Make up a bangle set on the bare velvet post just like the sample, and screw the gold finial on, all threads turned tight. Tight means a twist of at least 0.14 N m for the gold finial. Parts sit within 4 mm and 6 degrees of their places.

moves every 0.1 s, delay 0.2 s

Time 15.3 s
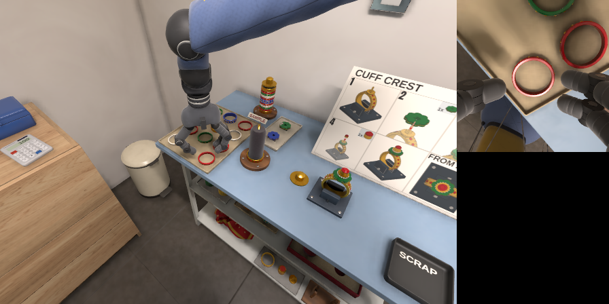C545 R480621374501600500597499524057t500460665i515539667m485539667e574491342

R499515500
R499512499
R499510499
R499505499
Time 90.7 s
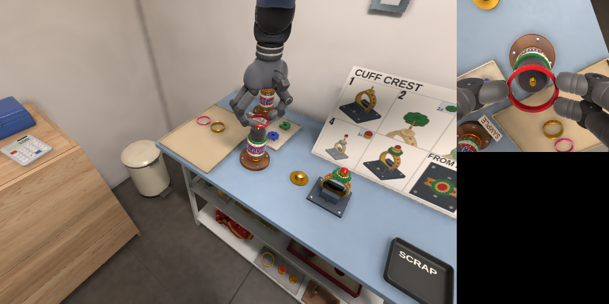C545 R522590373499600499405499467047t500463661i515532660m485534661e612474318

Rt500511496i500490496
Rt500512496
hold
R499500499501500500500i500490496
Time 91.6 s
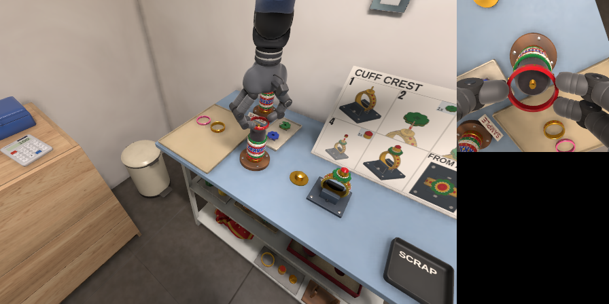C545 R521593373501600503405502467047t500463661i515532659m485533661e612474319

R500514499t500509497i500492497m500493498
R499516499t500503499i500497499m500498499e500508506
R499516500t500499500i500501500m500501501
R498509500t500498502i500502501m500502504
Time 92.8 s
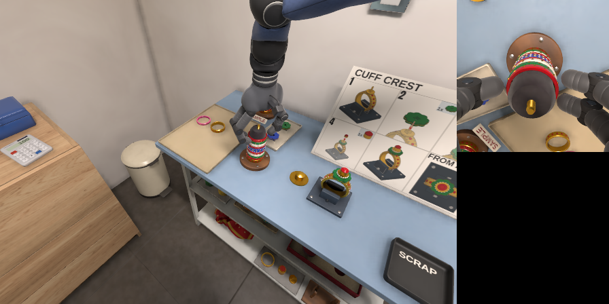C545 R521604373501600505405503468061t500456670i515540669m485539669e612479323

R495461504500497500500
R489460510499496500500m500501500e488481492
R479476523499496500500e475489505
R470499534499495500500e465504520
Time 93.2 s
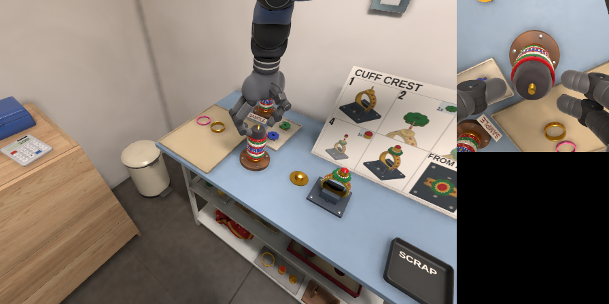C545 R521594373501600505406503466056t500460666i515539667m485538667e612475319

R468517538498494500500e462515528
R470524536499495500500e464519528
R471527533500495500500e466522527
R472529532500495500500e466524526
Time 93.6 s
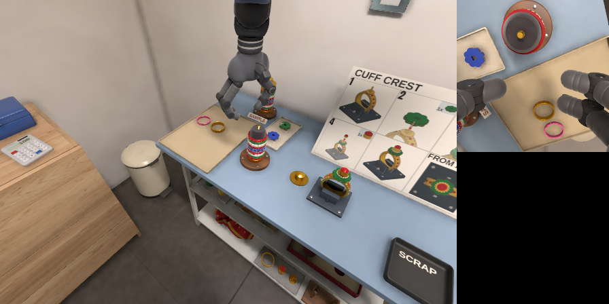C545 R511591386501600503409502459056t500460666i515539667m485539667e598474325

R472530532500495501500e465525524
R471530533500495501500
R473532531500494500500
R476534527500495500500
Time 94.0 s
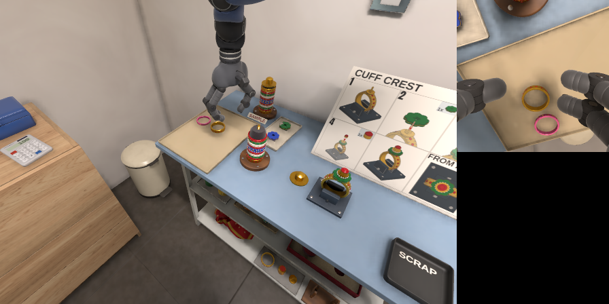C545 R499603400500600500412500452056t500460666i515539667m485539667e583483336

R483531519501496501500
R490525511501497501500
R496514504
hold
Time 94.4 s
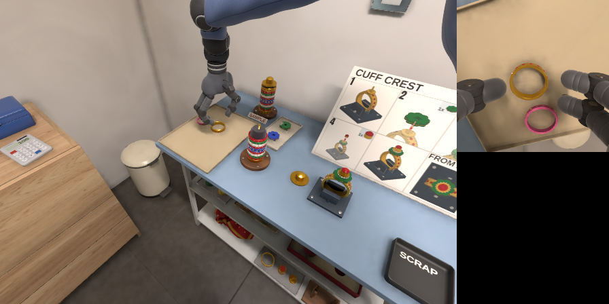C545 R490617412500600499416499446056t500460666i515539667m485539667e570494343

hold
hold
hold
hold
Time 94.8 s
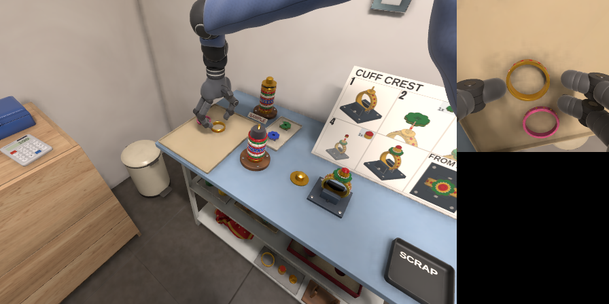C545 R489621413499600499417499445056t500460666i515539667m485539667e568496345

hold
R500500499
hold
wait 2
R500509503
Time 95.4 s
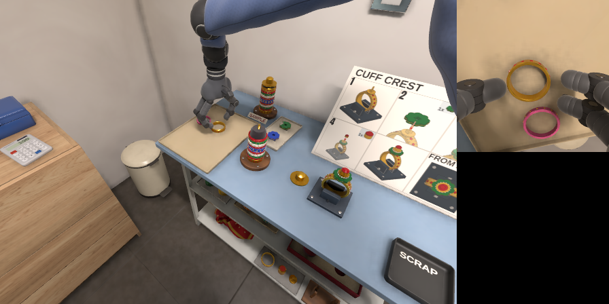C545 R489621413499600499417499445056t500460666i515539667m485539667e569496345

R501519505e494513506
R500521504
R499515502
R499508499
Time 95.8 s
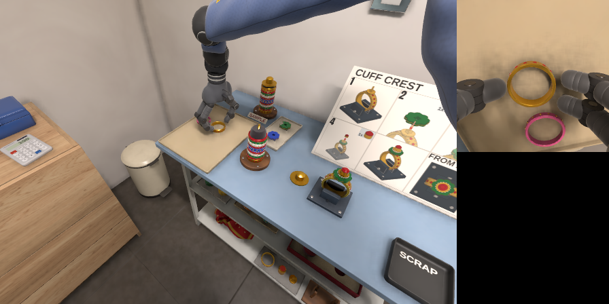C545 R489626415499600499417499445056t500460666i515539667m485539667e568499346

hold
Rt500499500
Rt500502498i500496494m500496494
Rt500505493i500495493m500495493
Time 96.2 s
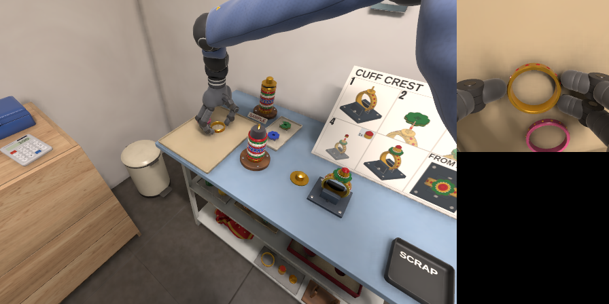C545 R489629415499600500417499445056t500460665i515539667m485539667e567501347

Rt500505494i500495495m500495495
Rt500503501i500499501m500498501
Rt500510501i500493501m500492501
Rt500518497i500487498m500486498
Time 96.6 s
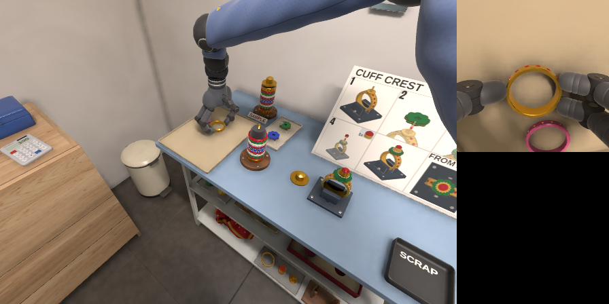C545 R489630415499600499417499445051t500462660i515535661m485537661e567501347

Rt500520493i500485495m500483495
R499498500t500519492i500485493m500483493
R500497500t500519491
R500496499
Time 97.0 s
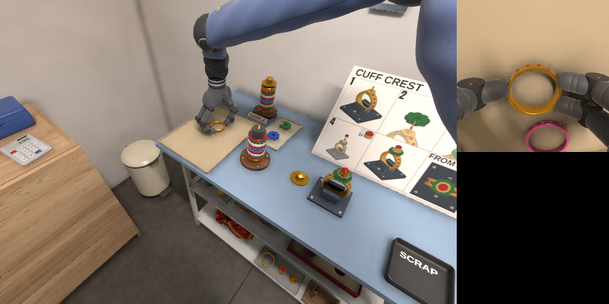C545 R489630415499600499417499445049t500464664i515534662m485536663e567501347

R499493499
R499484499
R501474497500498500500
R507469490500492500500
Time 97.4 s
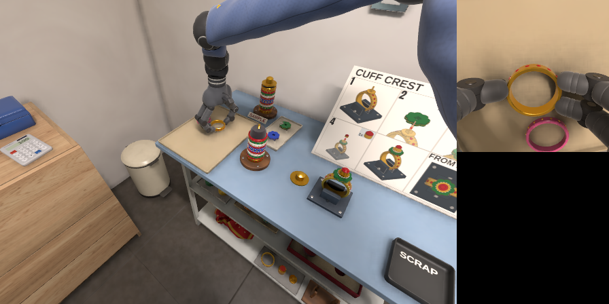C545 R489628415499600499417499445048t500463662i515534661m485535663e568501347

R512470483500487499500
R515472479500484499500
R516474477500483500500t500518493i500487495m500485494e517473484
R517475477499482500500
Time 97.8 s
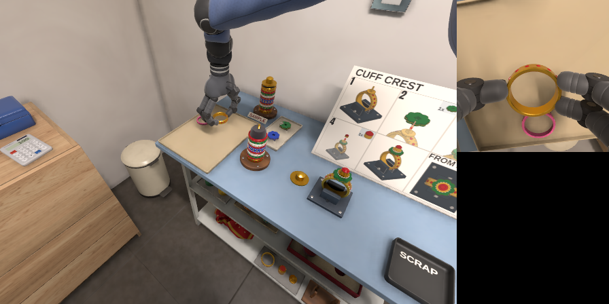C545 R493616410500600500425500434048t500463662i515533661m485535662e571492343

R517476478499482500500
R516476478499482500500
R516475478499482500500
R516475478499483500500
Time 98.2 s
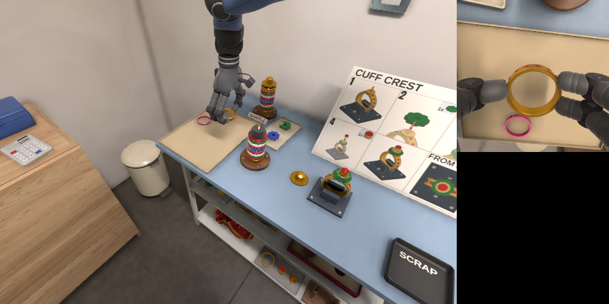C545 R500606401499600500445500417048t500463662i515533661m485535662e579480335

R516476478499483499500
R515476477500482499500e513476478
R515477477500482500500e514477477
R517481476499483500500t500517494i500488496m500486495
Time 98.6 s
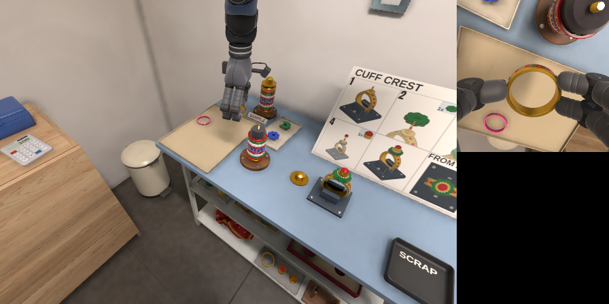C545 R507595392500600500469500405048t500463662i515533661m485535662e587470326

R519487475499483500500
R519494474499483500500
R519499474499483499500
R516501478499486499500
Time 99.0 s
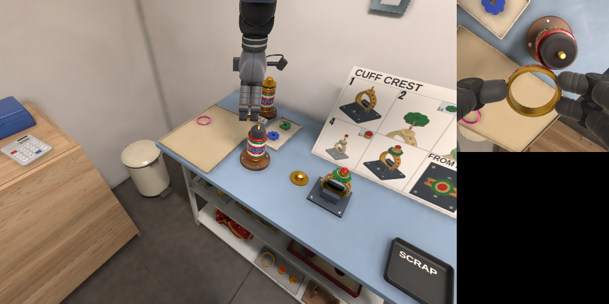C545 R515589381499600500494500400049t500463662i515533661m485535662e595461316

R511500484500490500500
R505499491500495500500
Re499498499
hold
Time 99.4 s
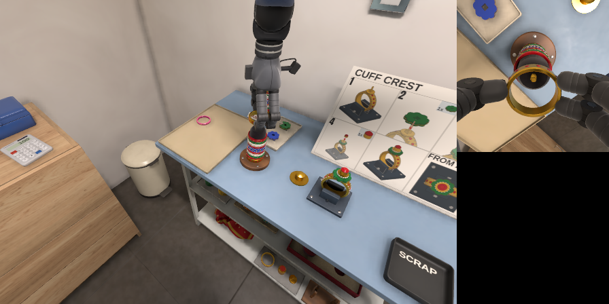C545 R522589373500600500513500401049t500463662i515533661m485535662e602458310

hold
R500507500
R500514501
R499517502
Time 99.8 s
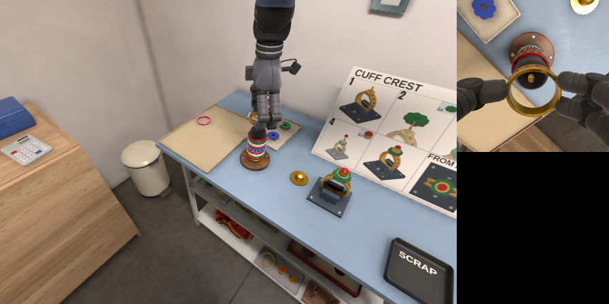C545 R522590373500600500513500401049t500463662i515533661m485535662e602457309

R499515502
R499515500
R499514499t500513495i500491497m500490497
R499513499t500504499i500497499m500496499
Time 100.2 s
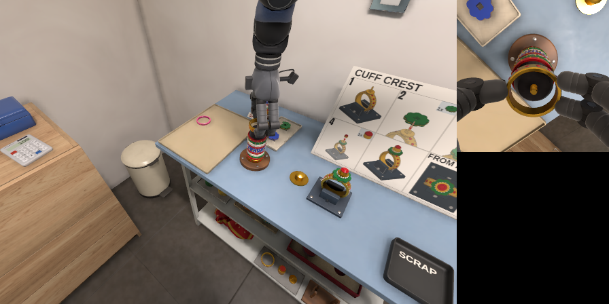C545 R522597374500600499513499401049t500463662i515533661m485535662e602461313

R499512499t500499500i500501501m500500501e498506506
R498507499t500499503i500502504m500502504e498504504
Rt500497505i500502505m500502505
Rt500497506i500501505m500502505
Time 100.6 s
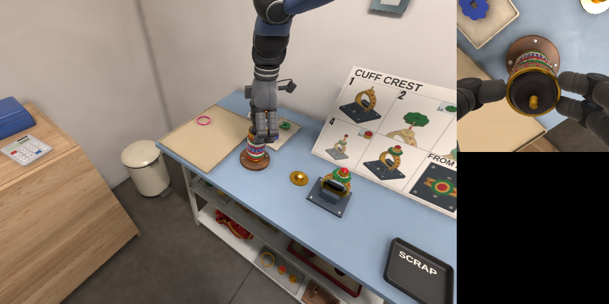C545 R522603374500600499513499401052t500461663i515535662m485536663e602464316

Ri500502504
Rt500500501i500502503m500501502
R499497500500499500500t500501499i500503502m500501501
R499484500500495500500t500501498
R499468499500491500500t500502497i500497494m500497494
